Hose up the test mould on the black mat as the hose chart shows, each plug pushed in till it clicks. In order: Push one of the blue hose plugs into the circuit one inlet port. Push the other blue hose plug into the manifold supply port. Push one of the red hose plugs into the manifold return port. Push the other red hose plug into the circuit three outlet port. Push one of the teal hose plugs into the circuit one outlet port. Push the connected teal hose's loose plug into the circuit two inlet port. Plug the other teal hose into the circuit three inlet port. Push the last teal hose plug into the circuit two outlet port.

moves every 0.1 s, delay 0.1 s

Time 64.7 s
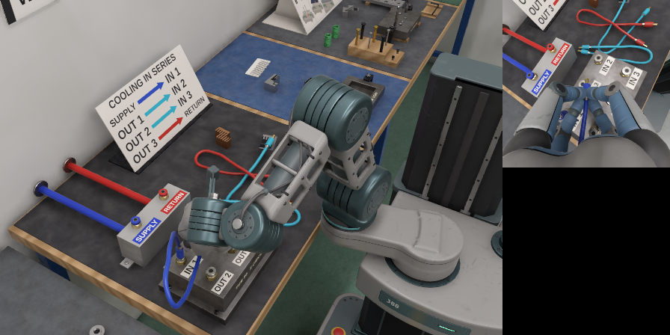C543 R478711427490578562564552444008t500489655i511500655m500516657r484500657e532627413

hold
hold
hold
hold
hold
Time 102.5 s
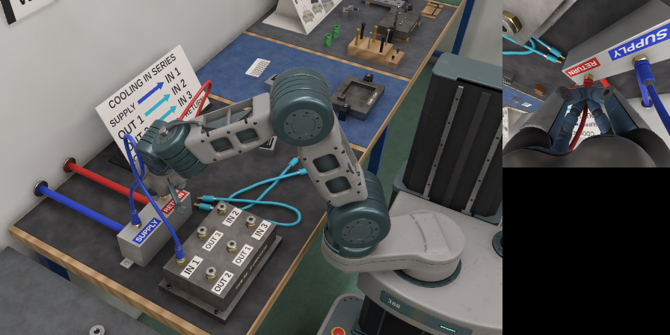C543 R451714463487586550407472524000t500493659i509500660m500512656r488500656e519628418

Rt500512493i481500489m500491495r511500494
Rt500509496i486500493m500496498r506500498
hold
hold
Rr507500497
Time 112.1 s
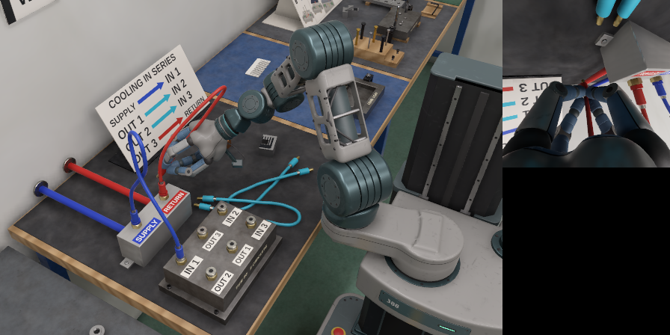C543 R452725490419558488457429444011t500486657i510500658m500516657r484500658e534634470

Rt500505500i494500499m500495500r505500500
Ri495500500m500501501r499500500
Rt500504501i494500500m500501500r500500499
Rt500507499i492500499
Rt500508499i492500498
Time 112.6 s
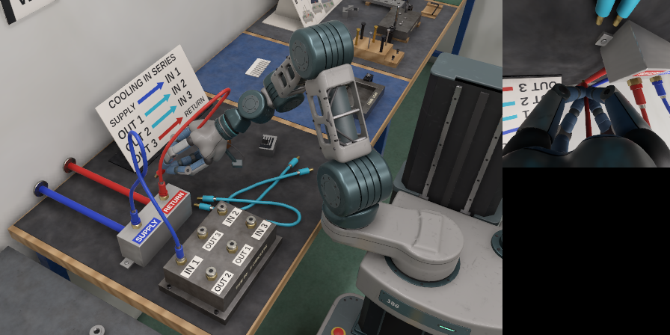C543 R452725490419558488457429444008t500488659i510500660m500515658r484500658e534634470

Rt500509498
Rt500513493i481500489m500486493r514500493
Rt500526482i462500472m500467478r533500479
Rt500536471i448500452m500454461r546500462
Rt500538470i447500448m500454459r547500459
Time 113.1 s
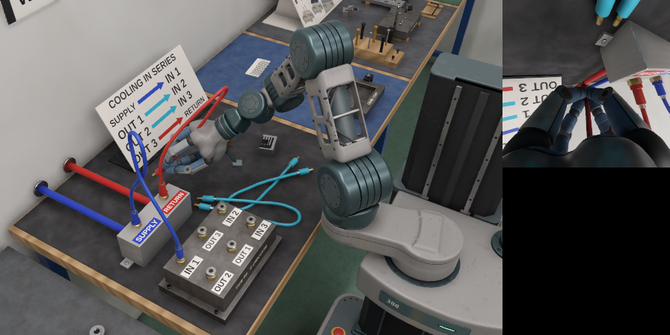C543 R452725490419558488457429444003t500491659i508500660m500513657r485500657e534634470

hold
hold
hold
hold
hold
R504488498499500499500
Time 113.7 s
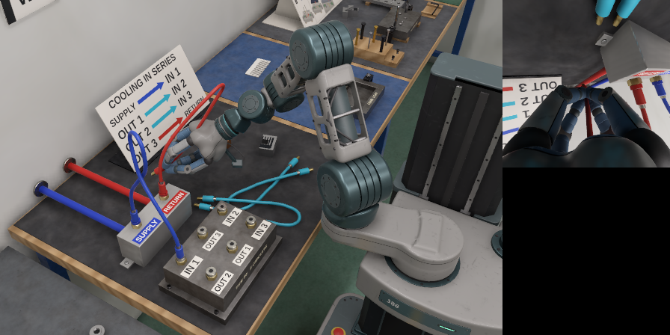C543 R452725490419558488457429444002t500491659i508500660m500513657r486500657e534634470

R509477495499501496500
R520473487498503492500
R529475477497504487500
R532478468497505484500
R530480461497506483500
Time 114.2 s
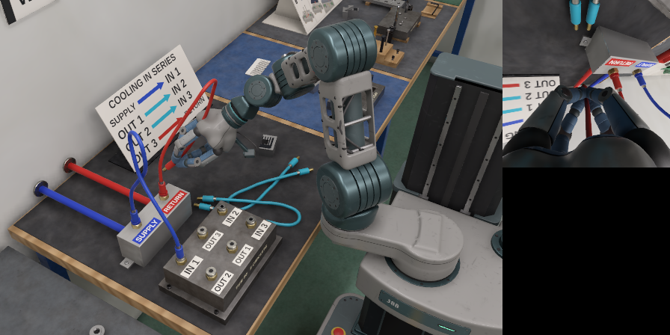C543 R461714483427568490445434449002t500491659i508500660m500513657r486500657e541625455

R522479455498505482500
R515478452499504482500
R507475450501503483500
R502474450502501484500
R499474450503499483500
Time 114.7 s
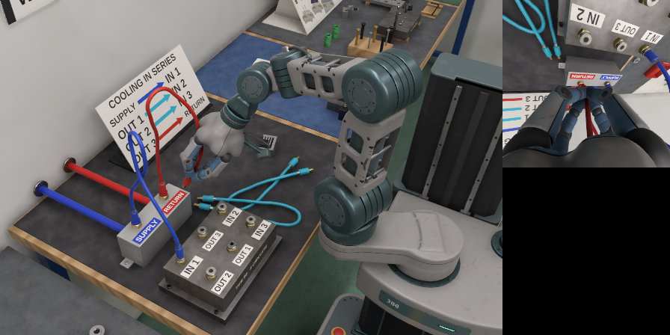C543 R471703459450587494424453455002t500491659i508500660m500513657r486500657e552621422

R499475452505497483500
R502481458506494483500
R506490466506492484500
R507506478505492486500
R506520488504492488500
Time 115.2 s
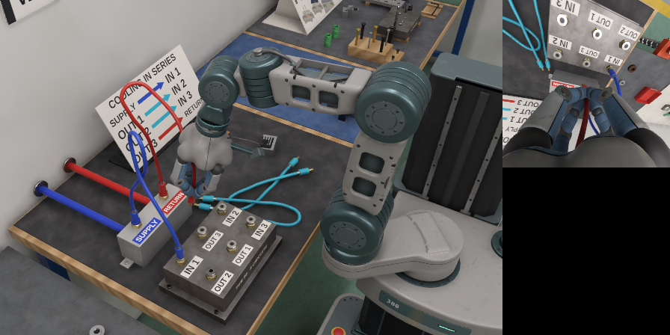C543 R473694438478598500419482445002t500491659i508500660m500513657r486500657e554621412

R503526495502495492500
R501525498501498497500
R500515500
hold
R500500500500500500500
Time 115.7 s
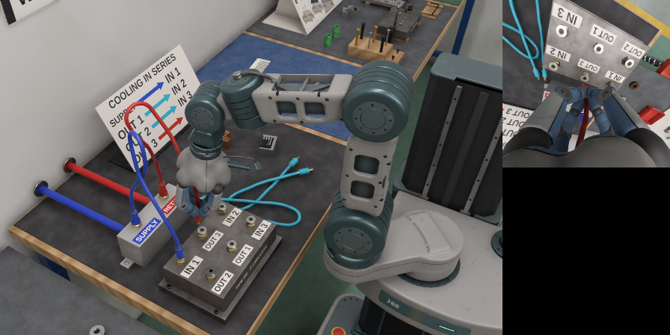C543 R474705436487599501421491439002t500491659i508500660m500513657r486500657e548621412

hold
hold
hold
R500501501498500498500
R501502502495500496500
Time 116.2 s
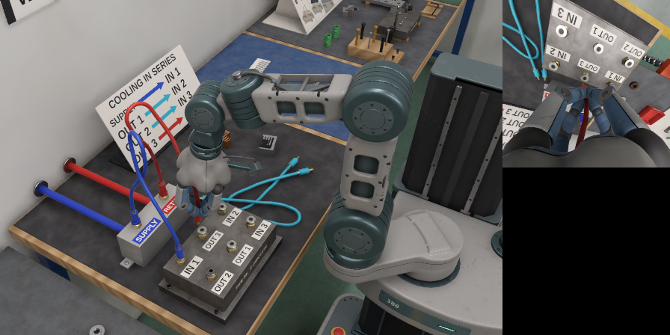C543 R474705436488599501421491439002t500491659i508500660m500513657r486500657e548621412

R501502503493500495500
R502502502493500496500
R502501501495500498500
hold
hold
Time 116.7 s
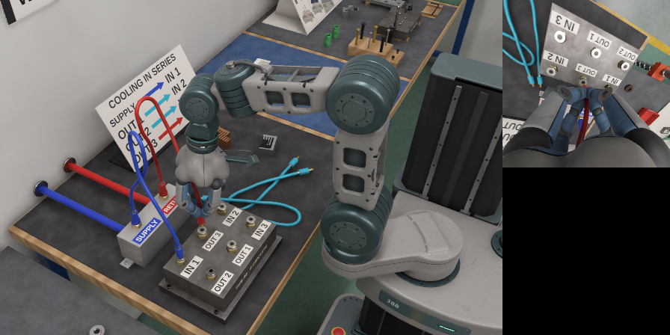C543 R475706436494599491420490440002t500491659i508500660m500513657r486500657e544621417

hold
hold
R502503500
R503506500499500499500
R501506500
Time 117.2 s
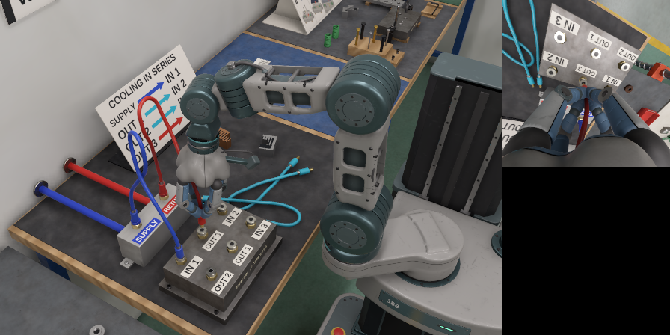C543 R476707436494599491420490440002t500491659i508500660m500513657r486500657e544621417

R498504501
R497503500
R497502500499500500500
R498502501498500499500
R499502502
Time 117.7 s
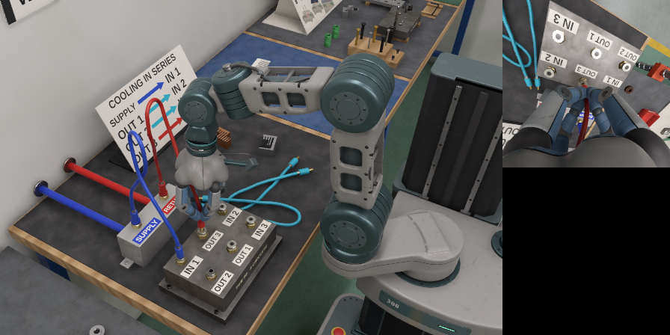C543 R475708436495599489420489441002t500491659i508500660m500513657r486500657e542621418

R500503501499500499500
R500503500
R500503500
R501503500
R501503499
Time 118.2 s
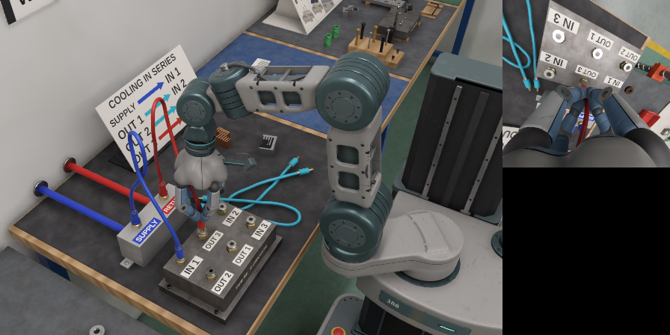C543 R475710437496599488420490441002t500491659i508500660m500512657r486500657e540622420

hold
hold
R500509500
R500515500
R500517499
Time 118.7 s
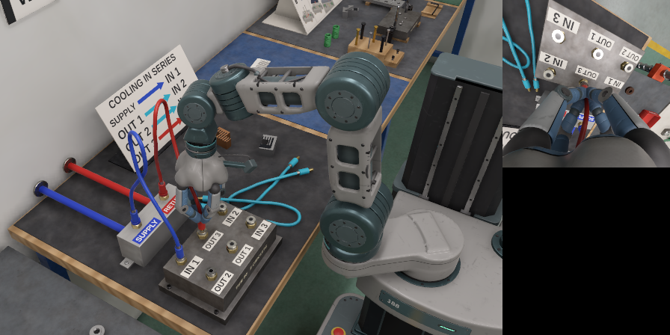C543 R475711437496599488420489441002t500491659i508500660m500513657r486500657e540622420

R501516499t500535473i450500452m500456462r545500462
Rt500532476i453500458m500460467r541500467
Rt500529480i457500465m500464473r537500473
R500511500t500526483i461500471m500468478r533500478
Rt500522486i466500476m500473483r528500483
R500510500t500519490i471500482m500478488r522500488
R500507500t500515492i477500487m500484492r517500492
R500503500t500511494i483500491m500490495r511500495
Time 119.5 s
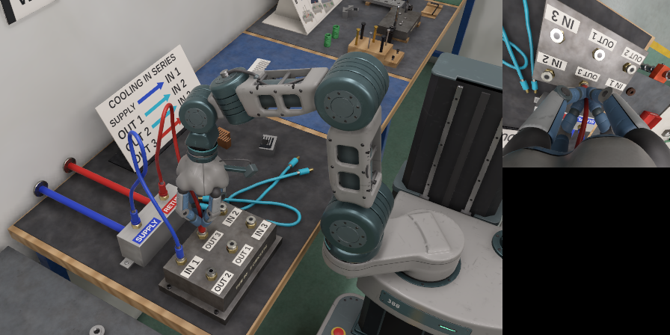C543 R475713437495599488420489441003t500491659i508500660m500513657r485500657e539622420

R500500500t500510495i485500492m500492496r509500496
R500498500i484500492m500491496r510500496
R500499500t500511494i483500491m500490495r511500495
Rt500512494i481500490m500488494r513500494
R500500500t500513493i480500489m500486493r514500493
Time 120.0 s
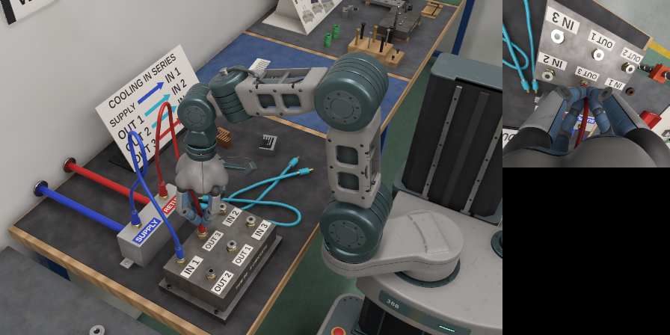C543 R475712437496599488420490441004t500490660i509500661m500513658r485500658e540622420

Rt500514493i479500488m500485493r515500493
Rt500515492i478500487m500484492r516500492
R500499500i476500486m500483491r517500491
R500497500t500516491i475500485m500482490r518500490
Rt500517490i474500484m500481489r520500489
Ri473500483m500480488r521500488
Rt500518489i472500482m500479487r522500487
Rt500519489i471500481m500478487r523500487
hold
Rt500511493i481500487m500486491r515500491
Rt500495497i502500495m500501497r500500497
Rt500482500i517500497m500512499r490500499
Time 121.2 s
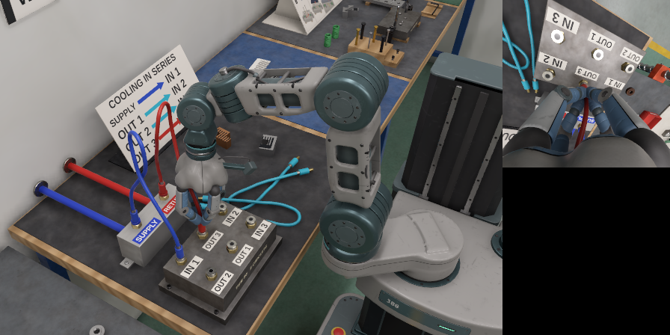C543 R475712437496599488420490441003t500491659i509500661m500513658r485500658e540622420

Rt500483499i519500497m500513500r488500500
Rt500488500i515500500m500512501r488500501
Ri507500500m500506501
R500501500
Rr498500500
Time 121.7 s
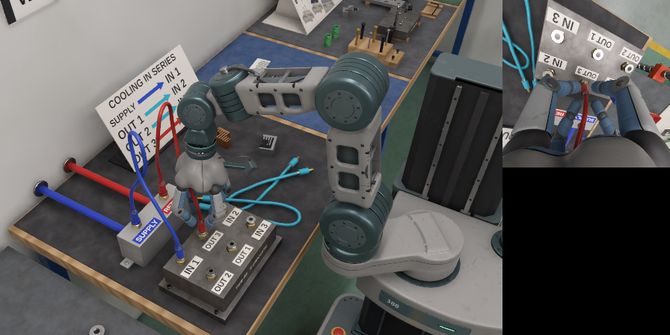C543 R475711437496599488420490441034t500474657i526500657m500527657r472500658e540622419

Rr501500500
Rr502500500
hold
R501499500r502500500
R508491502
R516481504
R520476505500502500500
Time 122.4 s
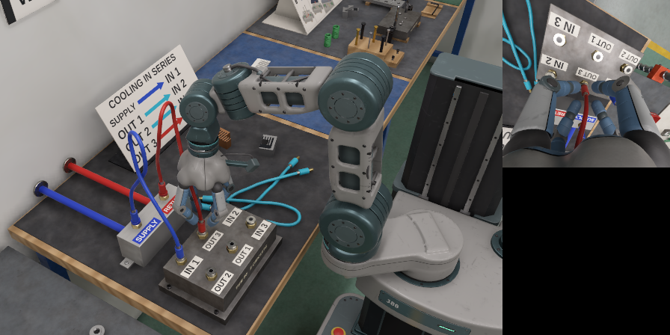C543 R477709437496599488420490441034t500474657i526500657m500527658r473500658e541622419

R521476505500505501500
R521481505500514503500
R521487506501524505500
R520493507500532507500
R518497507499536508500
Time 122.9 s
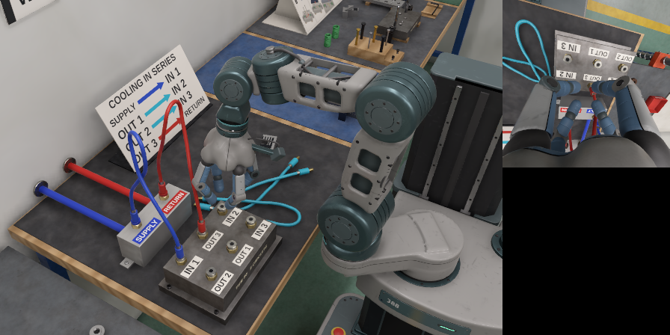C543 R488699440487599491408485464034t500474657i526500657m500527658r474500658e555621412

R515501508497538509500
R511503506495539511500
R506504506493539511500
R502504506491538512500
R498505505489537512500e495506477
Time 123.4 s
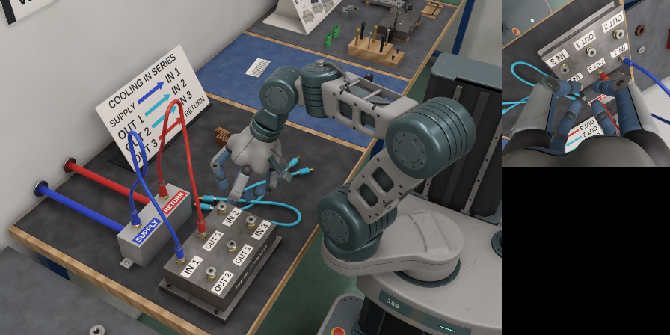C543 R493700444465594500412467533034t500474657i526500657m500527658r474500658e565626396

R495504505487536513500e487499479
R493504505485535513500e484493486
R492505506483534514500e485490493
R492506509481533514500e488489504
R494507511480532514500e491490513
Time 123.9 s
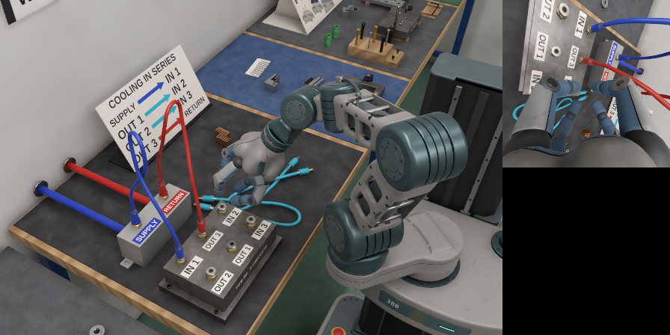C543 R490702447445583506461468586034t500474657i526500657m500527658r474500658e559625387

R496510516478530514500e493491523
R500513520476529513500e495495533
R506518526474527513500e497500544
R512522531474526513500e497504553
R517526536474524512500e498508563
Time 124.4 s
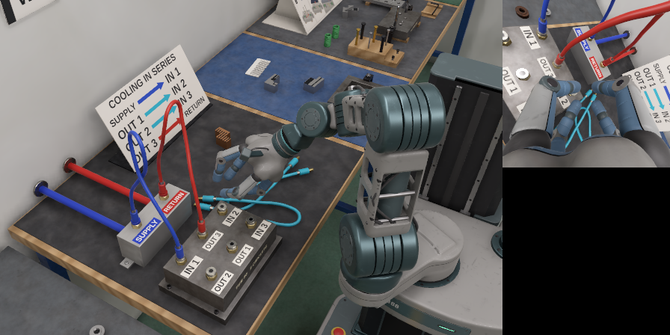C543 R489709458429570506516508598034t500474657i526500657m500527658r474500658e555621402

R518529538473522511500e503513571
R516532537474519510500
R511532532478515508500
R502529522485510505500
R494524512491506503500
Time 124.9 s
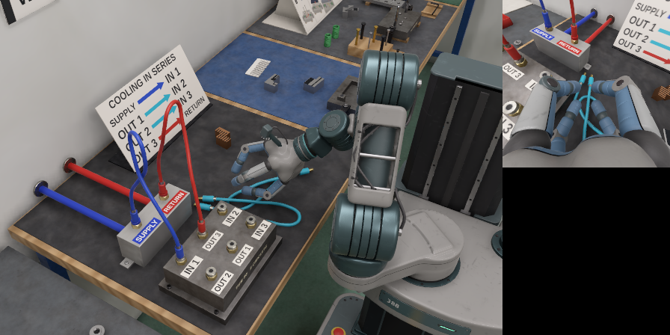C543 R496725476419558504542553574034t500474657i526500657m500527658r474500658e558629438

R494513504496503501500
R498504501
hold
hold
hold
R489504500500503500500
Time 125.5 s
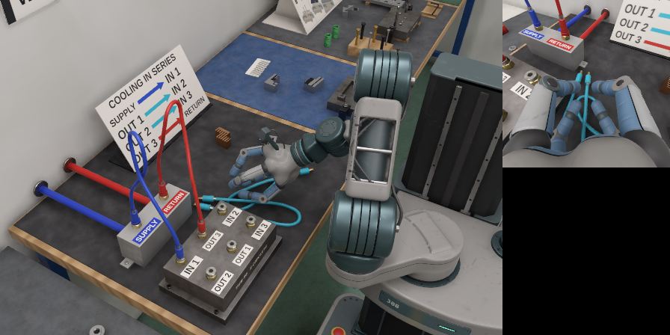C543 R495729478418557503543558569034t500474657i526500657m500527658r474500658e559634447

R479509501500505500500
R473516501500505500500
R475519502500505500500
R482520501
R488517500
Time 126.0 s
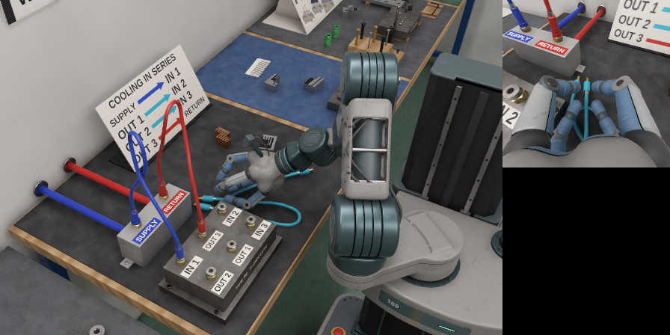C543 R485735479419557509548558565034t500474657i526500657m500527658r474500658e553637451

R492511501
R495506501
R497504500
R498504500
R498504500
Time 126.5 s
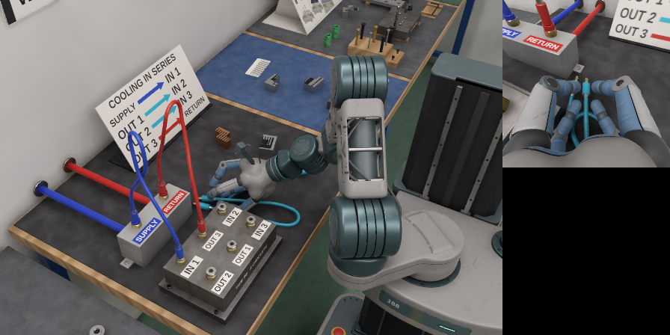C543 R481740479419557510549558565033t500474657i526500657m500525657r474500658e550641454

hold
Rr499500500
hold
Rm500503502
Rt500503500i496500500m500500501r502500500
R498505499t500512500i488500500m500490501r511500500
R498506499t500505500i495500500m500496500r504500500
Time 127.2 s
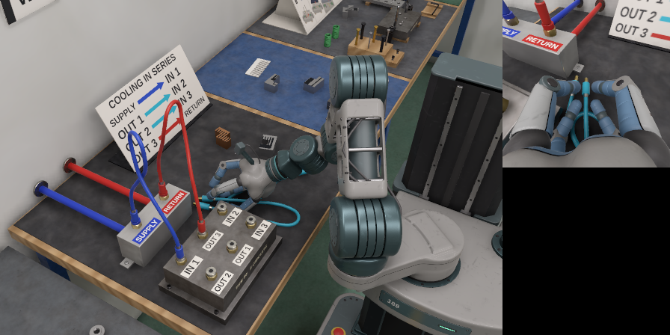C543 R481740479419558510550558565032t500474657i526500657m500525657r474500657e550641454

Rt500505500i495500500m500495500r502500500
Rt500505500i495500500m500501499r500500499
Rt500505500r500500499
Rt500505500i495500500
Rt500505500i494500500
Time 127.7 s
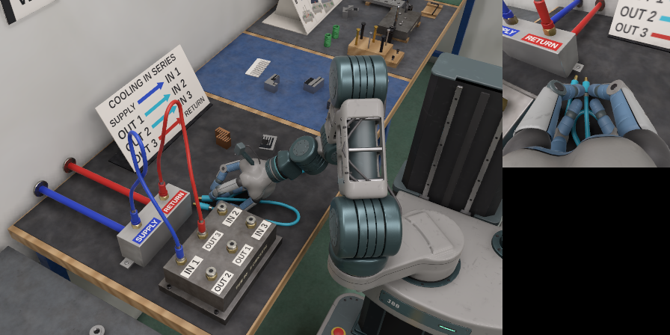C543 R481741479419558510550557565019t500485658i516500658m500523657r476500658e549641454

Rt500505500i494500500
Rt500505500i494500500
Rt500506499i494500499
Rt500507499i493500499
Rt500507499i492500498
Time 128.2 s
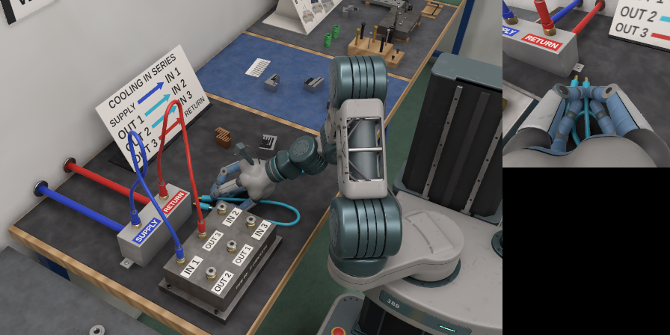C543 R481741479419558510550557565014t500490659i511500659m500523657r476500657e549641454

Rt500508498i491500498
Rt500510495i486500493m500491497r509500497
Rt500508497i491500497m500499500r502500500
Rm500496501r504500501
R498501499t500517490i475500485m500484492r517500492
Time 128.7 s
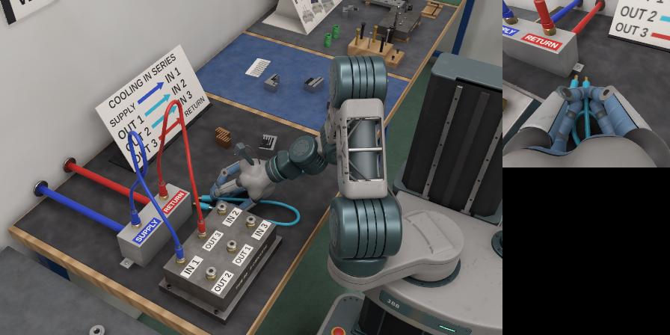C543 R481741479419558510550557565012t500491660i510500661m500522657r477500657e549641454

R498496499t500530479i457500467m500466478r535500477
R498488499t500539468i446500447m500454462r548500461
R500480500t500538470m500462468r539500467
R501478500t500536473i449500452m500466473r536500471
R500481500t500532476i452500458m500470478r531500476
